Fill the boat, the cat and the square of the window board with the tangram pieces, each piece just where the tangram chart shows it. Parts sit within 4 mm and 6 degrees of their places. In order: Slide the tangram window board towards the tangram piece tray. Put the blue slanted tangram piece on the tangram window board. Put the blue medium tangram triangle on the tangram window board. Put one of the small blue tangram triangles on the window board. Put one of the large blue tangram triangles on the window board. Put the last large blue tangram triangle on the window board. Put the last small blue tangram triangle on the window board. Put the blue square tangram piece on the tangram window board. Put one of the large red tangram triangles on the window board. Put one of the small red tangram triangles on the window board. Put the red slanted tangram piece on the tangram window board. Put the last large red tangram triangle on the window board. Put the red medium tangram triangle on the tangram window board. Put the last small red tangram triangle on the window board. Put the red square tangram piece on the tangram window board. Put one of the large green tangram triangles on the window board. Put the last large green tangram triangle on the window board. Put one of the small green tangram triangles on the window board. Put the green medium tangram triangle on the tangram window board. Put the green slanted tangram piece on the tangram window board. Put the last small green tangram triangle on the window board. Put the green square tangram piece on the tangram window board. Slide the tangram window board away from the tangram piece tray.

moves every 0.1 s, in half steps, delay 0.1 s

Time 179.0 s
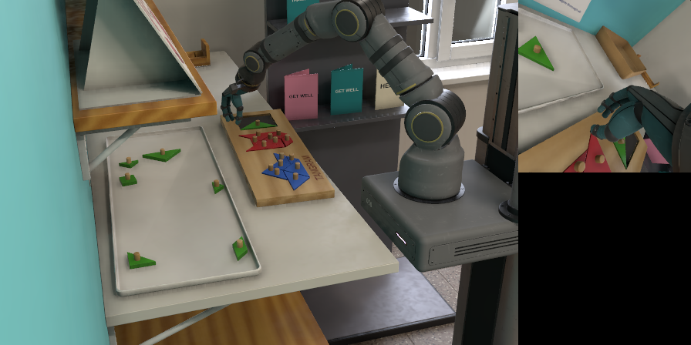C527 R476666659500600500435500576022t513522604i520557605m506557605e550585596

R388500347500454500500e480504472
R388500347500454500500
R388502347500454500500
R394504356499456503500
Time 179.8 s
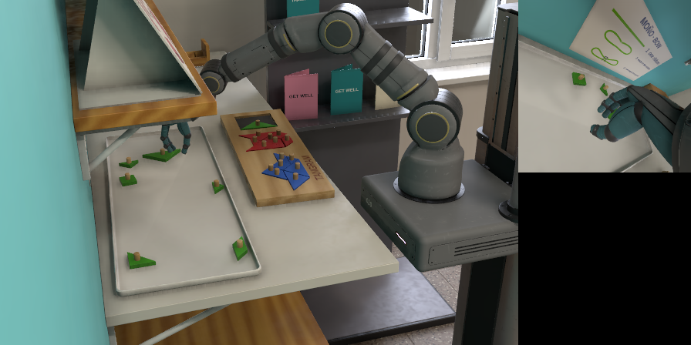C527 R447667619500600500410500543022t513522604i520557605m506557605e542589589

R479504470
R489502487
hold
hold
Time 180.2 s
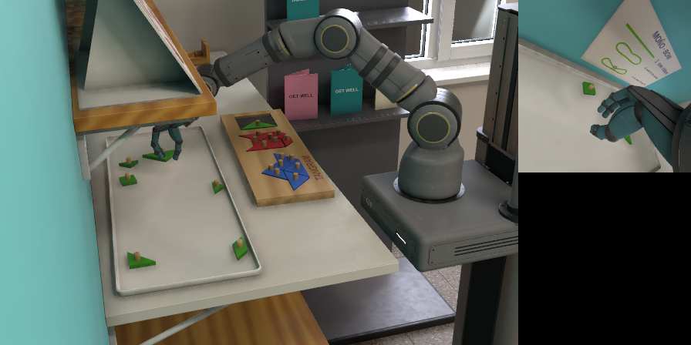C527 R443668614500600501408500538022t513522604i520557605m506557605e539591588

hold
hold
R500500500
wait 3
B500496500
B500485499
B500469499
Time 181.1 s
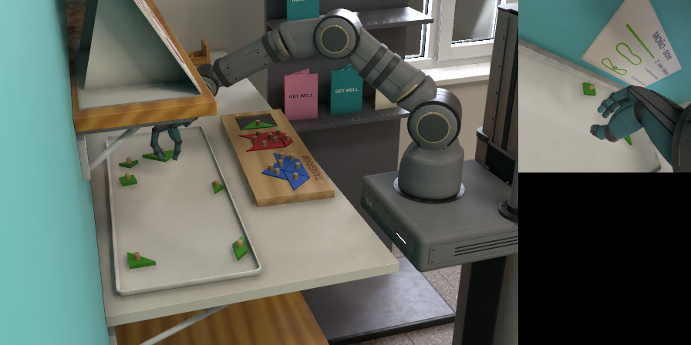C527 R443668614500600501408499538022t513522604i520557605m506557605e539591589

R499502507 B500454498
B500445498
B500443498
B500448499
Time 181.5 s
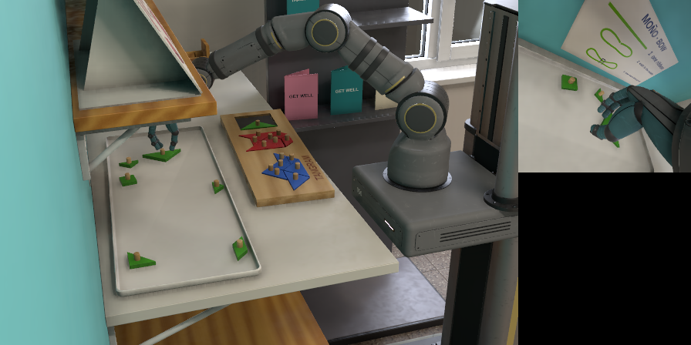C527 R438668634500600500408500539022t513522604i520557605m506557605e533591610

B500459499
B500475499
hold
hold
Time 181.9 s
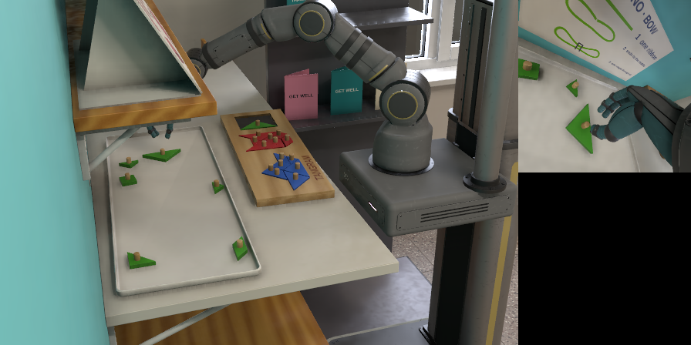C527 R434668649500600500408500539022t513522604i520557605m506557605e530591622

hold
hold
hold
hold
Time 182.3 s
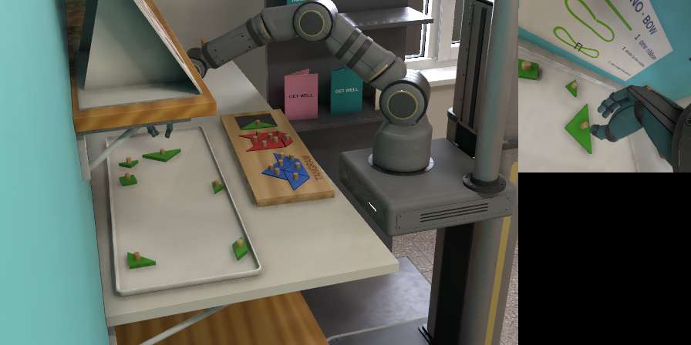C527 R435668648500600500408500539022t513522604i520557605m506557605e530591621

hold
R500510500
R499518498500498500500
R501526497
R501528497
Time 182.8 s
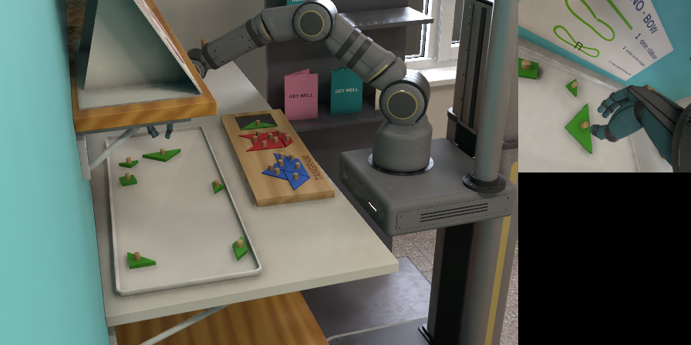C527 R435669648500600500408500538022t513522604i520557605m506557605e530592621

R501522497
R499514498
hold
R500502500
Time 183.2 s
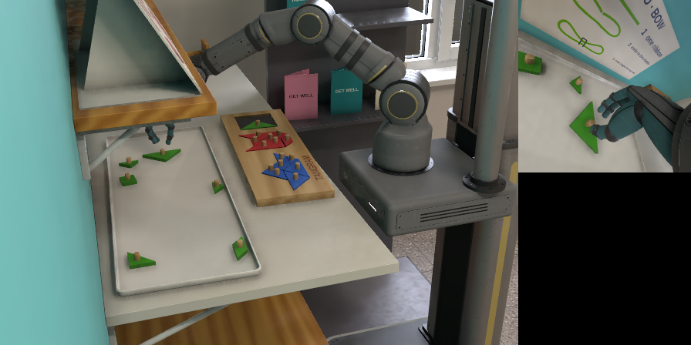C527 R435672647500600500407500538022t513522604i520557605m506557605e529593621

hold
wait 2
R498514501t500504500i500496500m500494499
R498526501500498500500m500494499
R498536501m500495500
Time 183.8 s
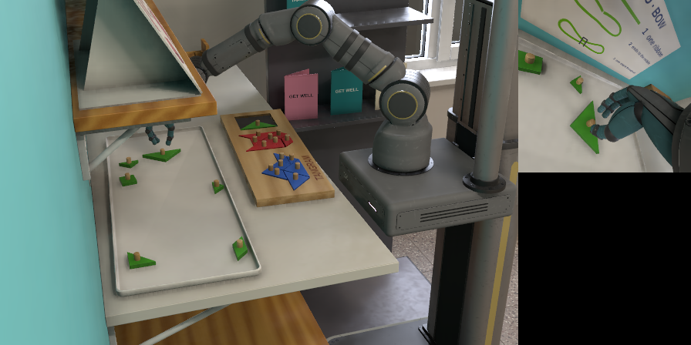C527 R435673647500600500407500538019t513523604i520555605m506554605e528594622

R501534502t500503500i500496500m500496500
R501524502t500503500m500496500
R500514500t500503500i500496500m500495500
Rt500504500i500496500m500495500
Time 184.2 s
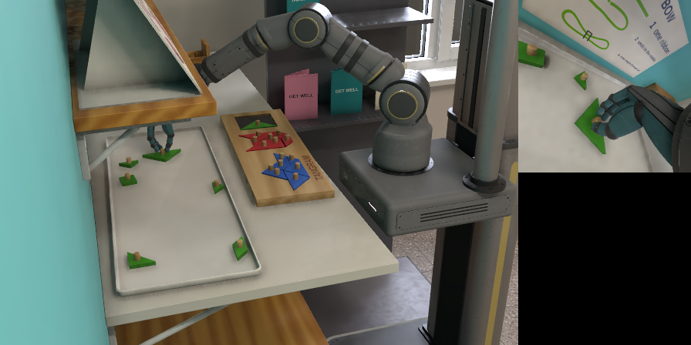C527 R435678648500600500407500537010t513527604i520551605m506549605e527596622

R500502500i500496500m500495500
Rt499499500m499500500
Rt500501499i500500499m499500499
Rt500502499
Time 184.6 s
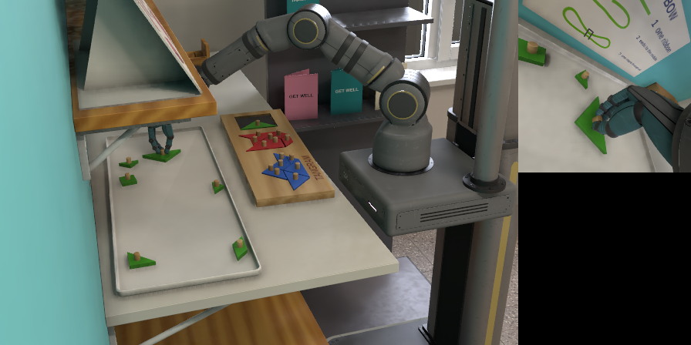C527 R435679648500600500407500537007t513527605i520548605m505546605e527596622

Rt500504499m500499500
Ri500499500
Rt500502500
R500498500
R500486500m500499499
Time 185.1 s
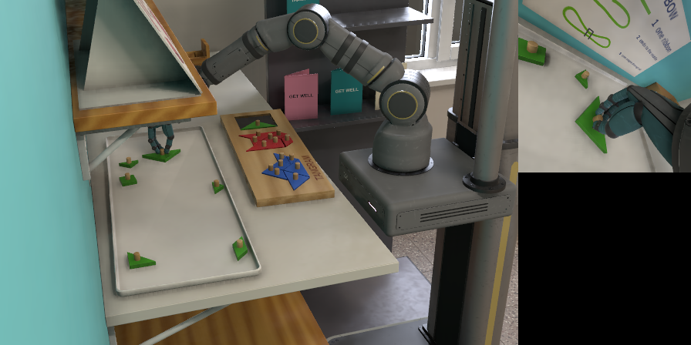C527 R435679648500600500407500537006t513529604i520550605m505545605e527596622

R500472500500502500500
R507454505500506500500
R517444512500514500500
R541446529500528500500
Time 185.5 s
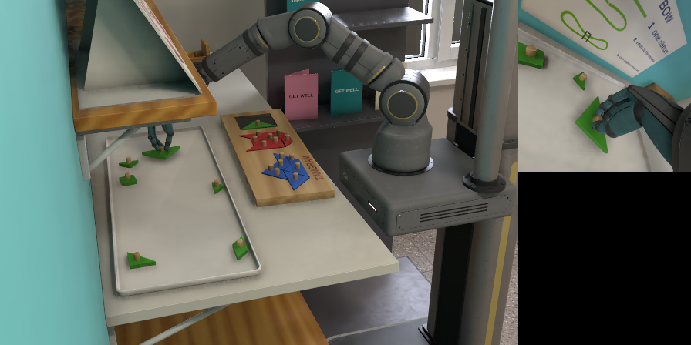C527 R435676648500600500407500538006t513529604i520549605m505545605e528594622

R565454546499546498500
R591466565499564498500
R609478578500578500500
R620486586500586500500
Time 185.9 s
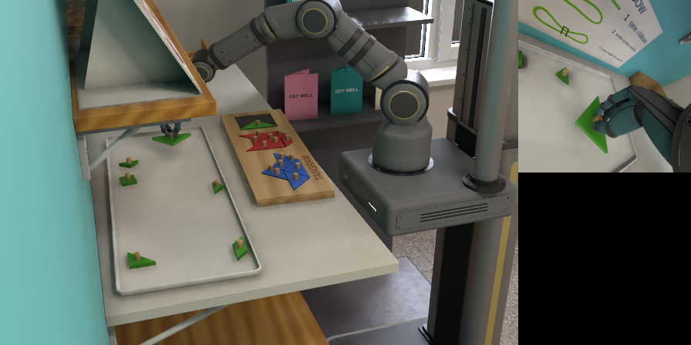C527 R445668655500600500419500559006t513529604i520549605m505545605e534586615

R623492589500590500500
R626496590500590500500
R626498590500590500500
R626498590502590499500
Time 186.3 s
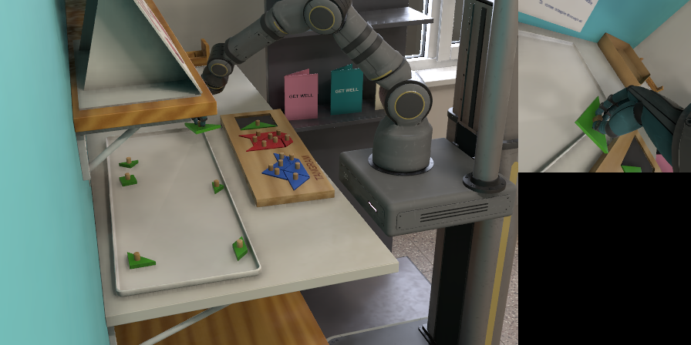C527 R463667668500600499454500589006t513529604i520549605m505545605e536583609

R626498590502590499500
R626502590501590497500
R626504590501590497500
R619508585501586497500e481518525
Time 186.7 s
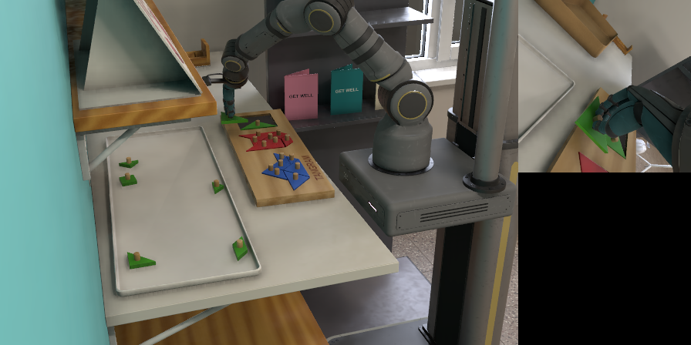C527 R482667682499600499499501600006t513529604i520549605m505545605e535584608

R606512577502578499500
R586514563502562499500
R565514546502546499500
R543512528499530498500
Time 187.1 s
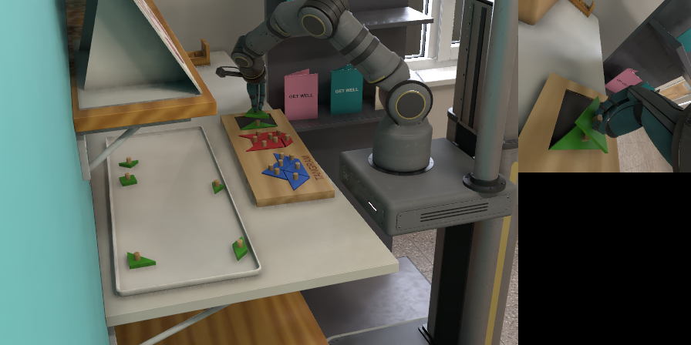C527 R497668693499600500535500594006t513529604i520549605m505545605e533586611

R524508517499518498500
hold
hold
hold
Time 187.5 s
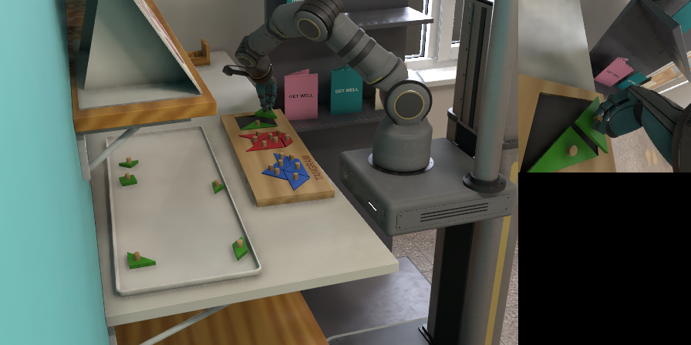C527 R502670697500600500548500588006t513529604i520549605m505545605e531588614

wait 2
R504504498502502504500
R505508496502504508500
R505516496
R501520497
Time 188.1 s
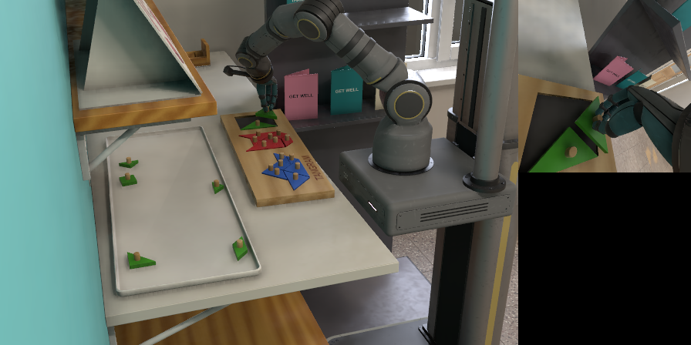C527 R503671696498600500549501587006t513529604i520549605m505545605e532588614

R502522499
R500520500
R500518500
R500514500
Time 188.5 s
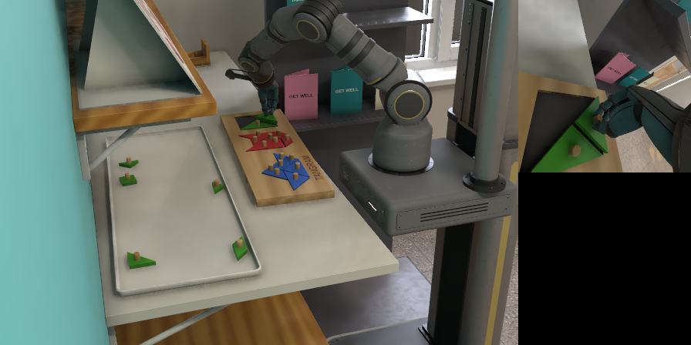C527 R503674696497600501549501587006t513529604i520549605m505545605e531589614

R500510500
R502506499
R503504496
hold
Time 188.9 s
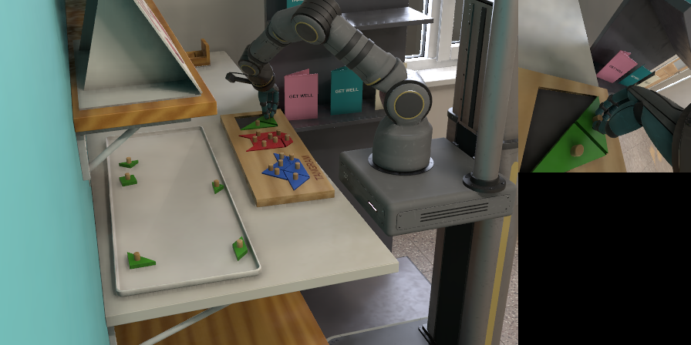C527 R503676696497600500549501587006t513529604i520549605m505545605e530589614

R501502497
hold
hold
hold
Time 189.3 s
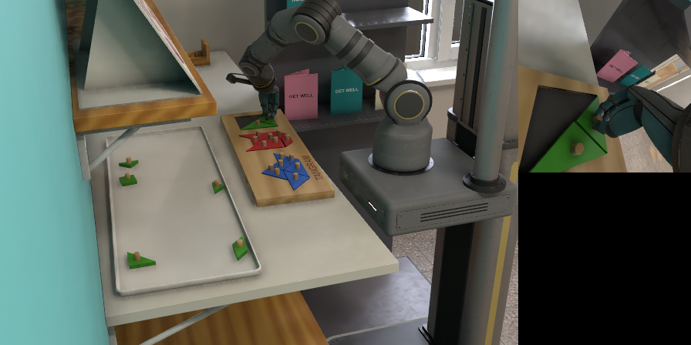C527 R503676696497600501549501587006t513529604i520549605m505545605e530589614

hold
R500500500t501501500
Rt500499500i499500500
R500502500i500501500m500501500
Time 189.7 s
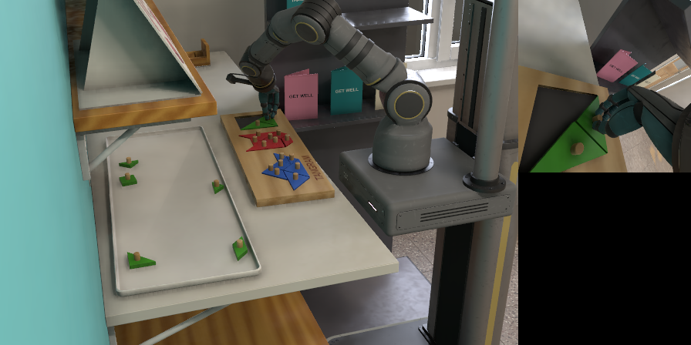C527 R504676696497600501549501587006t513529605i520549605m505545605e530589614

Rt500498500i500502500m500502500
R500500500t500498500i501503500m500503500
R500496500t500497500i500503500m500504500
R500486500t500494500i500506500m500510501
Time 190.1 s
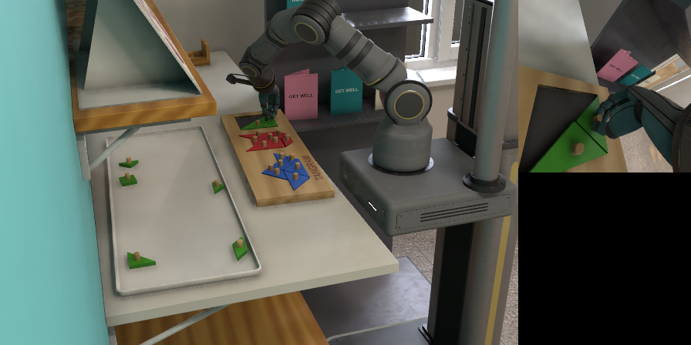C527 R504677696497600500549501587011t513526605i521552605m505548604e530589614

R499474498t500495500
R490460494500494500500t500497500
R476454483500486500500m500503500
R445454464502468499500
